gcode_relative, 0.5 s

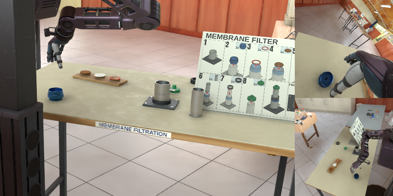R 292 66 941, 0 0 -100, 55 83 0, 81, tips 13 -10 103, 18 89 104, 3 90 105, -11 90 102, -24 88 86. Base. Camera -1000 -818 1342, 88 35 -32, 39 -92 5

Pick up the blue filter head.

G91 G1 X0.1 Y-0.1 Z-26.6
